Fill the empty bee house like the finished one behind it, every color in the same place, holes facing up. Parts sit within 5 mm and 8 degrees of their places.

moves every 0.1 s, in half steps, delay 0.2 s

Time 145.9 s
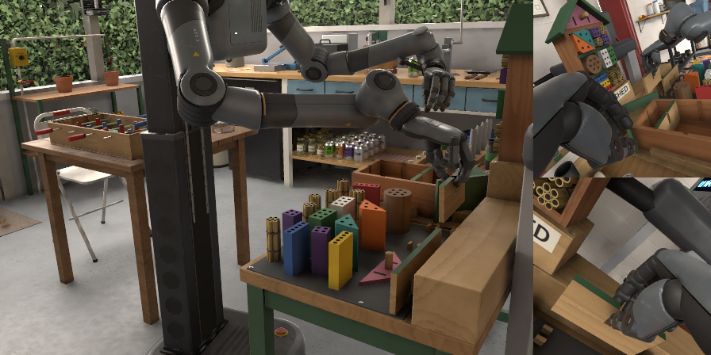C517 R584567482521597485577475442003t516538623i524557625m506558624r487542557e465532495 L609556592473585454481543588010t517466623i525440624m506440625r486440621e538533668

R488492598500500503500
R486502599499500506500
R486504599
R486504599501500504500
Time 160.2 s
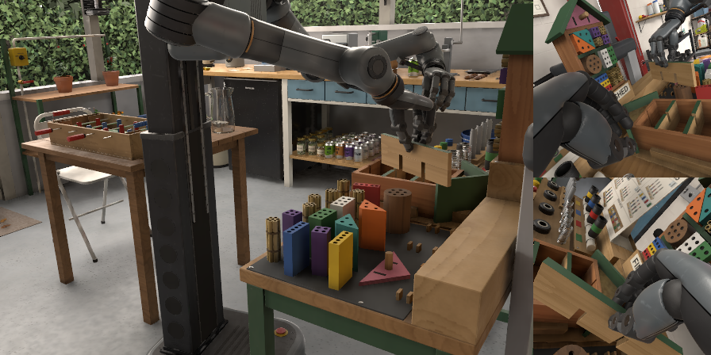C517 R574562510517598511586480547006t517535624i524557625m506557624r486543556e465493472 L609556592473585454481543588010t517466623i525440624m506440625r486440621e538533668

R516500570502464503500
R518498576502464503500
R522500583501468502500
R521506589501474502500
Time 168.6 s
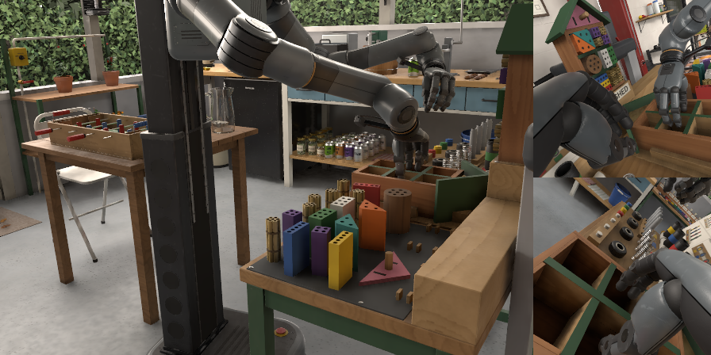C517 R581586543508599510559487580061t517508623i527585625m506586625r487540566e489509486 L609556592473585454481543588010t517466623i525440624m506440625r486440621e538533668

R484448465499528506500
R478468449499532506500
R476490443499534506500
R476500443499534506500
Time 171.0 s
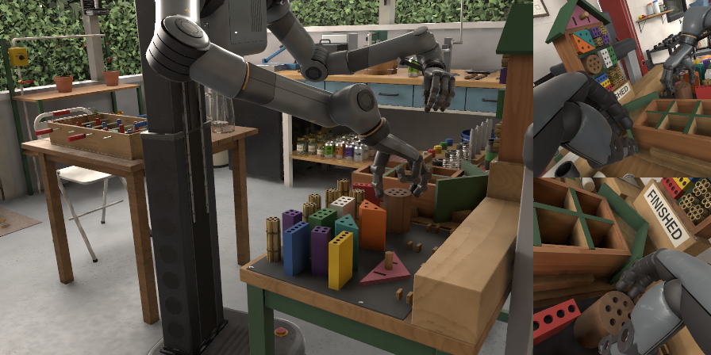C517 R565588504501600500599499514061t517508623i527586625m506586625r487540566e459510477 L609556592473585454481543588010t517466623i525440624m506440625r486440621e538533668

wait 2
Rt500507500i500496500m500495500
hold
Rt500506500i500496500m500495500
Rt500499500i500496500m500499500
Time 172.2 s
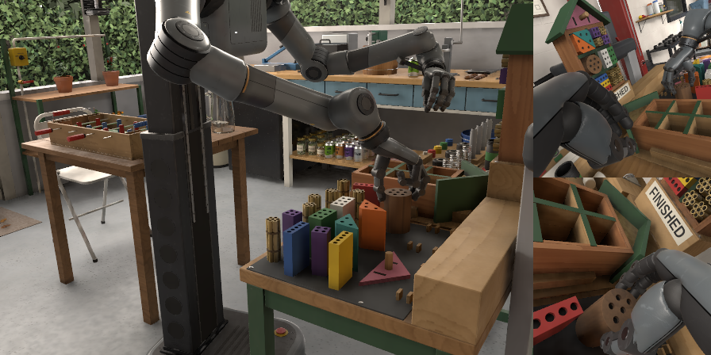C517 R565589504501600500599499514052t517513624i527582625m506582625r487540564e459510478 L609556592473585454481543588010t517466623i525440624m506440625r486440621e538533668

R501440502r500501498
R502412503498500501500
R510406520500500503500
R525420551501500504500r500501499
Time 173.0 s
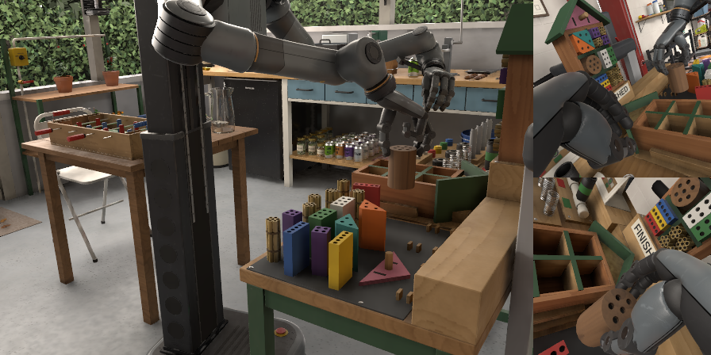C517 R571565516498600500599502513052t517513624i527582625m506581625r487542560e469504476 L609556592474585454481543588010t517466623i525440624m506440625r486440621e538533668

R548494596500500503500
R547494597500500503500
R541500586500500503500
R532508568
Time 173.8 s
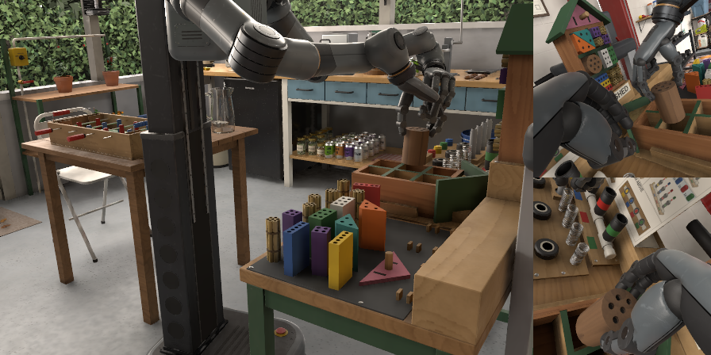C517 R588565550494600499599506514052t517513624i527582625m506581625r487542560e494513493 L609556592473584454481543588010t517466623i525440624m506440625r486440621e538534668

R499498498
hold
R500500500t499506500
R500506500501500502500
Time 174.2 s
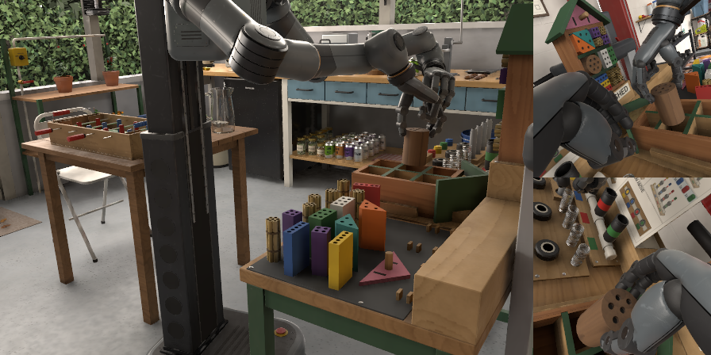C517 R588565550494600499599506514052t517513624i527582625m506581625r487542560e494513493 L609556592473585454481543588010t517466623i525440624m506440625r486440621e538534668

R498512501504500502500
R498512501
R500510500
R504506502
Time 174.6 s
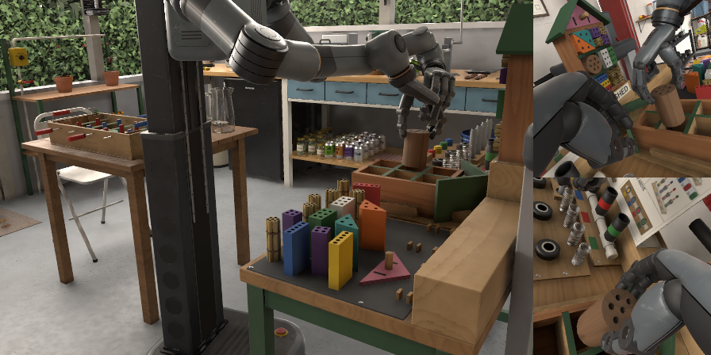C517 R588567550493600501599507514052t516513624i527582625m506582625r487542560e494514493 L609556592473585454481543588010t517466623i525440624m506440625r486440621e538534668

R507504502
R501506502499500496500e496498498
R493510500501500492500
R494510499t502505499
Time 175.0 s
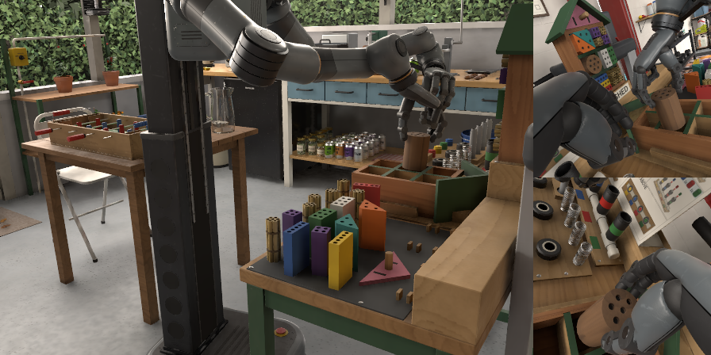C517 R589568551494600501599506514052t515513624i527581625m506582625r487542560e494514493 L609556592473585454481543588010t517466623i525440624m506440625r486440621e538533668

R497508500500500497500
hold
hold
R500488503499500506500 L501500502
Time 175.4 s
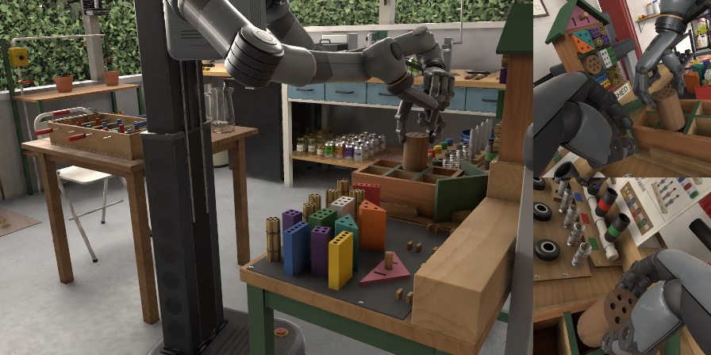C517 R588569550497600501599502514052t516513623i527581625m506581624r487542560e492515493 L609556592474585454481543588010t517466623i525440624m506440625r486440621e538533668

R500474503497502510500
R501476502
hold
R499496498
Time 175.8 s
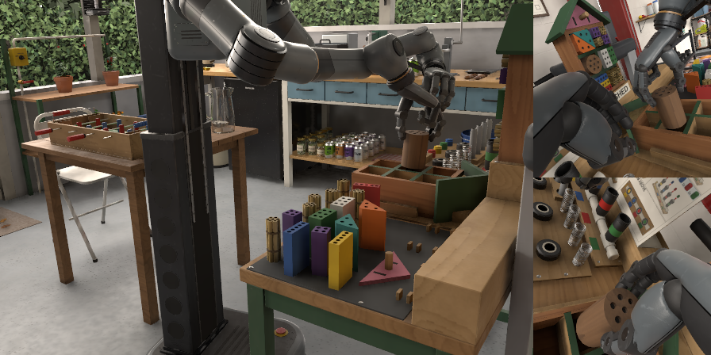C517 R588566551493600500599506513052t517513623i527581625m506581624r487542560e494513493 L609556592473585454481543588010t517466623i525440624m506440625r486440621e538533668

hold
L499500498
hold
R500502500
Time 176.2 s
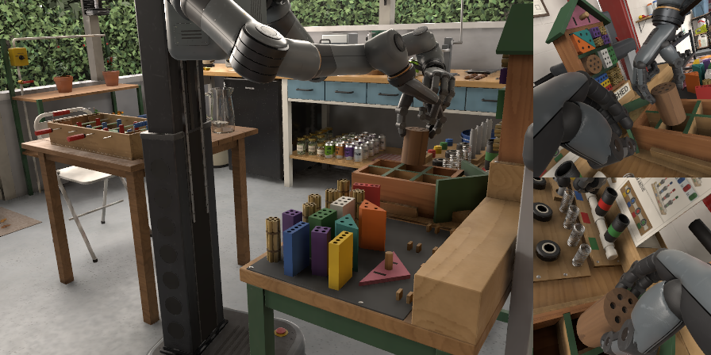C517 R588565551493600500599507513052t517513623i527581625m506581624r487542560e494513493 L609556592473585454481543588010t517466623i525440624m506440625r486440621e538533668

R499510498499498498500
R497514500
R499512498
R502508499
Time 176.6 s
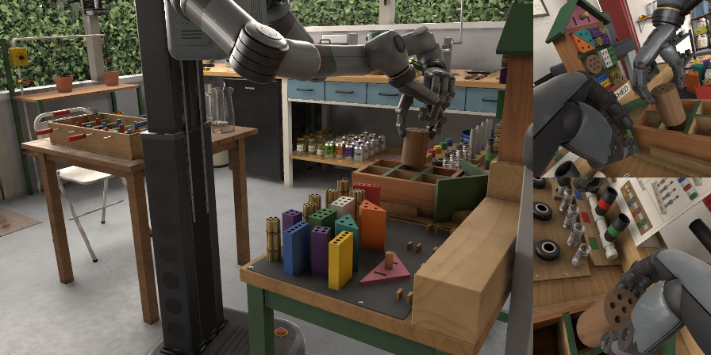C517 R588567550494600500599506514052t517513623i527581625m506581624r487542560e494514493 L609556592473585454481543588010t517466623i525440624m506440625r486440621e538533668

R506506501
R504506502500500497500
R498510501500500493500
R493510500501500492500
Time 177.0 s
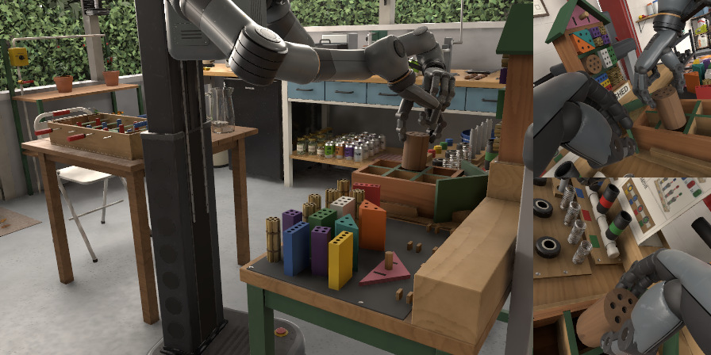C517 R589569550494600500599506514052t517513623i527581625m506581624r487542560e494514494 L609556592473585454481543588010t517466623i525440624m506440625r486440621e538533668

hold
hold
hold
R500486497504500505500
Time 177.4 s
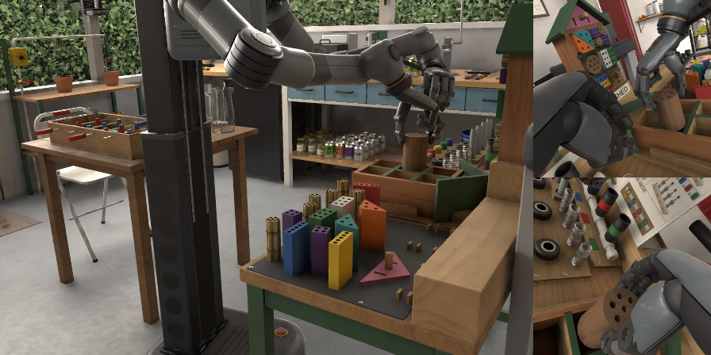C517 R588570551499600500599501514052t517513623i527581625m506581624r487542560e492516493 L609556592474585454481543588010t517466623i525440624m506440625r486440621e538533668

R500468497506498508500
R499472498t499506500m500498500
hold
hold
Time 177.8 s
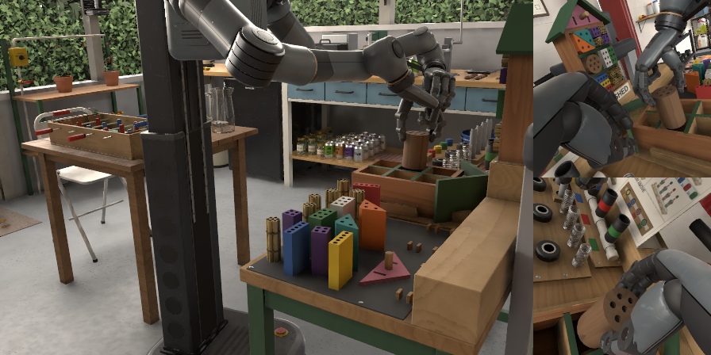C517 R588566550495600503599505515052t517513623i527581625m506581625r487542560e493514492 L609556592473584454481543588010t517466623i525440624m506440625r486440621e538533668

hold
R501506502497502500500
R500512503494502499500
R500512503496502501500
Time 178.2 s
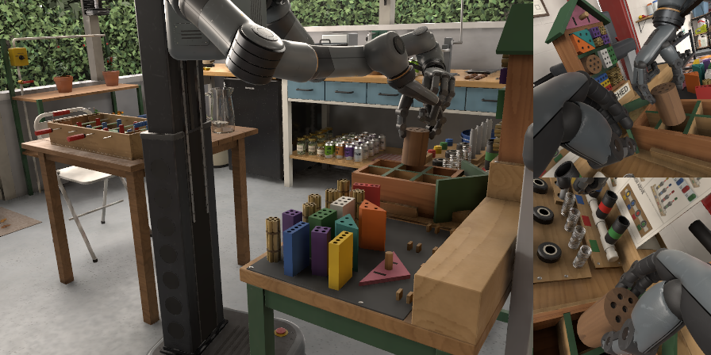C517 R588566550495600502599505514052t516513624i527582625m506582625r487542560e493514492 L609556592473585454481543588010t517466623i525440624m506440625r486440621e538533668

R500508500
R504506499
R506506501
R503506500501500494500
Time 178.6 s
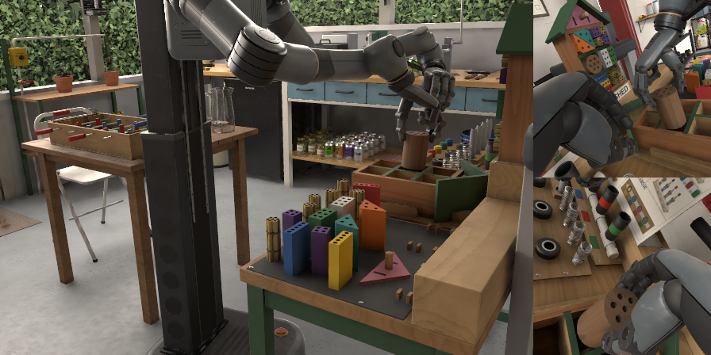C517 R588569550494600500599506513052t516513624i527582625m506582625r487542560e493515493 L609556592473585454481543588010t517466623i525440624m506440625r486440621e538533668

R494510499501500492500
R493510498501500494500
hold
hold
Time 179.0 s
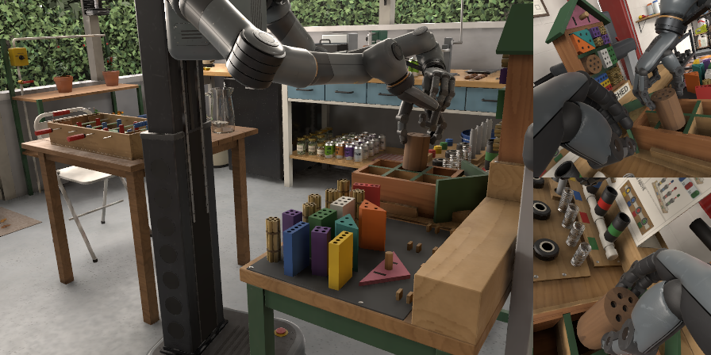C517 R588570551498600501599501513052t516513624i527582625m506582625r487542560e491516493 L609556592474585454481543588010t517466623i525440624m506440625r486440621e538533668

hold
R500486497502500503500
R499470496506500508500
R500474497t502505500e507480490
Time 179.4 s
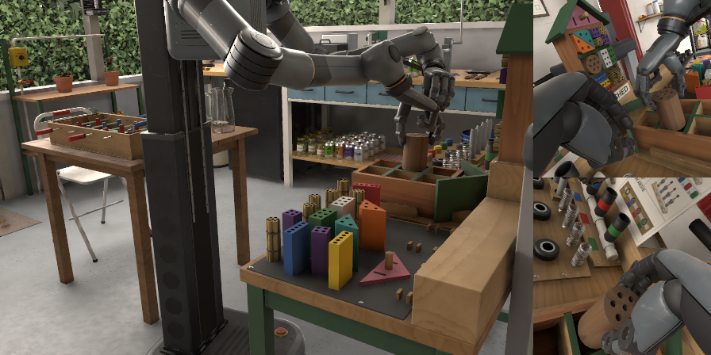C517 R588570551498600501599502513052t516513624i527582625m506582625r487542560e491516493 L609556592473585454481543588010t517466623i525440624m506440625r486440621e538533668

R499490498
hold
hold
R500506500500498500500
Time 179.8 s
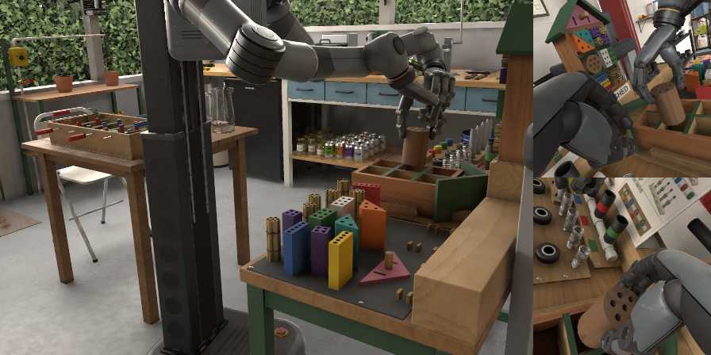C517 R588566550495600503599504513052t517513624i527582625m506582625r487542560e492513492 L609556592473585454481543588010t517466623i525440624m506440625r486440621e538533668

R499514498500496500500
R497514500
R498510501t499505499
R504506502
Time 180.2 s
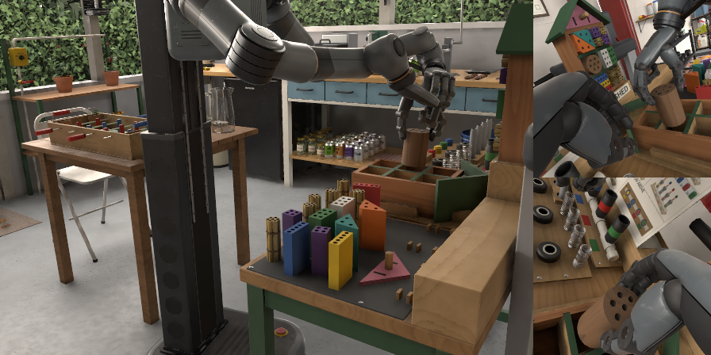C517 R588568550495600503599505515052t517513624i527582625m506582625r487542560e492514492 L609556592473585454481543588010t517466623i525440624m506440625r486440621e538533668

R506504501502500499500
R503506500501500494500
R496510498501500492500
R494508499
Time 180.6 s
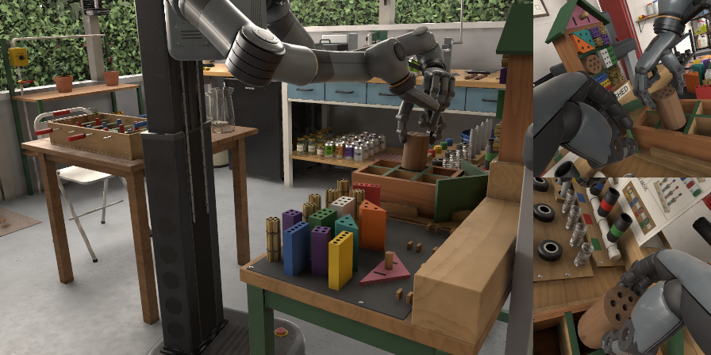C517 R588570550496600504599504515052t516513623i527582625m506582625r487542560e492515492 L609556592473585454481543588010t517466623i525440624m506440625r486440621e538533668

R496506498500500497500
hold
hold
R500486497502502506500
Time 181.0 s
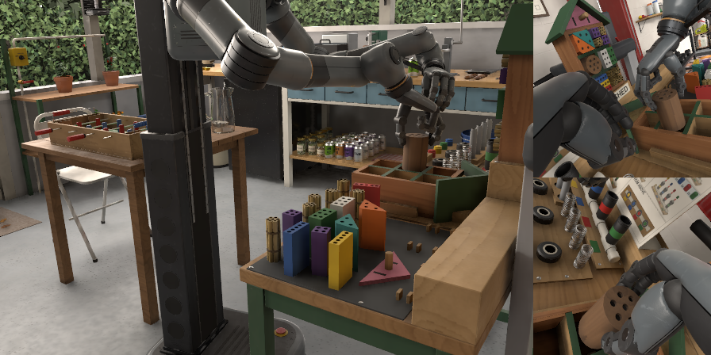C517 R588571550500600505599500516052t516513623i527582625m506581625r487542560e490516492 L609556592474585454481543588010t517466623i525440624m506440625r486440621e538533668

R502470496504504509500
R502474499
hold
hold
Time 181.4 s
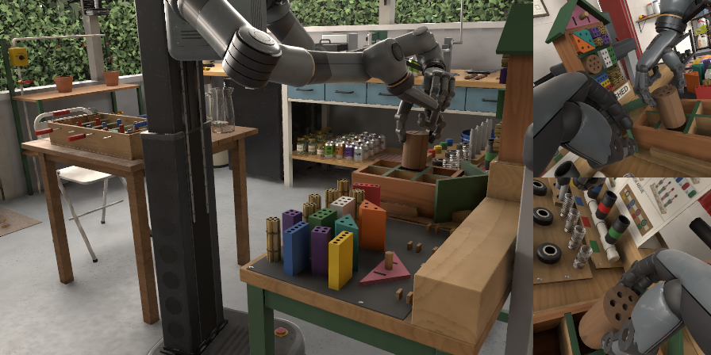C517 R588567550496600507599503514052t516513623i527582625m506581625r487542560e491514491 L609556592473585454481543588010t517466623i525440624m506440625r486440621e538533668

hold
R500506500
R500512500t502506500
R500514500
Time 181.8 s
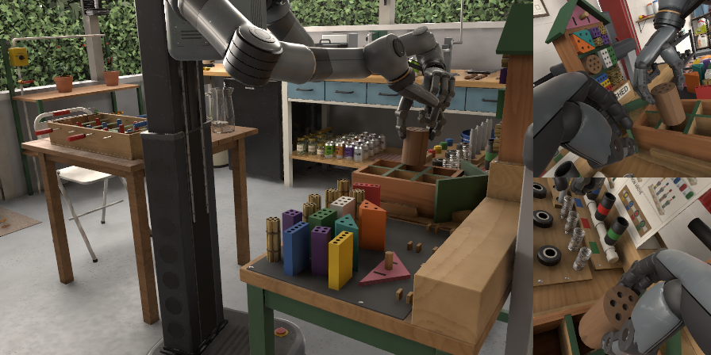C517 R588567550496600506599503514052t516513623i527582625m506581625r487542560e491514491 L609556592473585454481543588010t517466623i525440624m506440625r486440621e538533668

R500510500
R503506500
R506504501
R503506500500502497500
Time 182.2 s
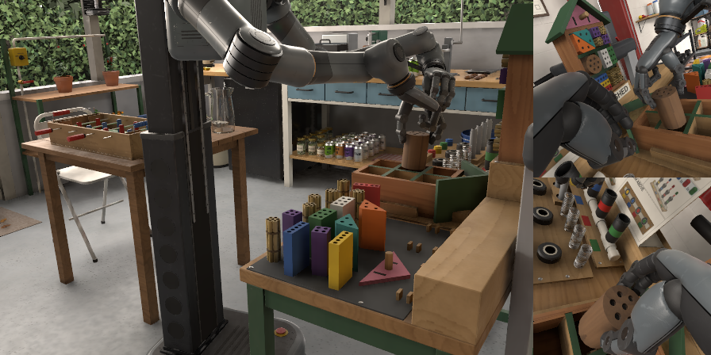C517 R588570550496600506599504514052t517513623i527582625m506581625r487542560e491515492 L609556592473585454481543588010t517466623i525440624m506440625r486440621e538533668

R496510501501502492500t499505500
R494508499
R498506497
hold
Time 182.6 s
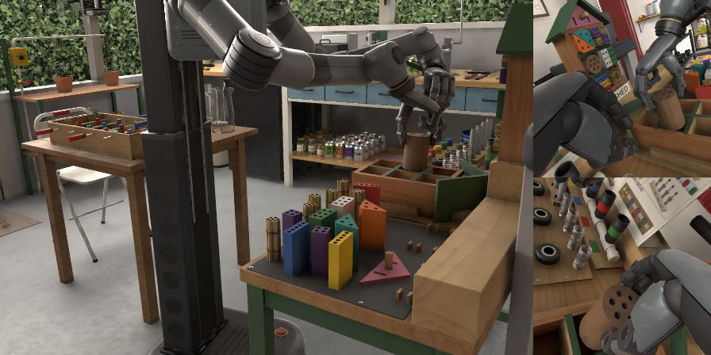C517 R588571550499600507599500513052t517513624i527582625m506581625r487542560e489517492 L609556592474585454481543588010t517466623i525440624m506440625r486440621e538533668

hold
R500494497
R500482497501498502500
R500478497504498505500
